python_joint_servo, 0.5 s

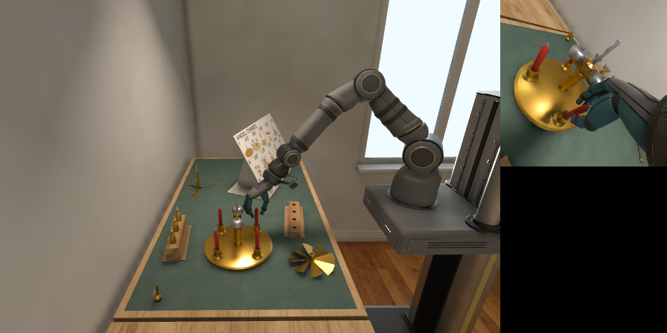R joints 29 38 30 105 -28 6 1, 564 14 892, 1 1 -100, 97 26 2, 21, tips 12 23 104, 20 56 105, 5 56 105. Torso joints 574. Base. Camera 574 823 1414, 1 -92 -40, -100 -1 -1
arm.servo_j([0.514, 0.672, 0.531, 1.833, -0.481, 0.104, 0.017])
arm.gripper.move(0.021)
arm.move_thumb(0.012, 0.023, 0.104)
arm.move_index(0.020, 0.056, 0.105)
arm.move_middle(0.005, 0.056, 0.105)
torso.move(0.574)
base.move(0.000, 0.000, 0.000)

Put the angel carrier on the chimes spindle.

arm.servo_j([0.613, 0.592, 0.656, 1.832, -0.443, 0.214, -0.013])
arm.gripper.move(0.022)
arm.move_thumb(0.013, 0.022, 0.104)
arm.move_index(0.020, 0.057, 0.105)
arm.move_middle(0.006, 0.057, 0.105)
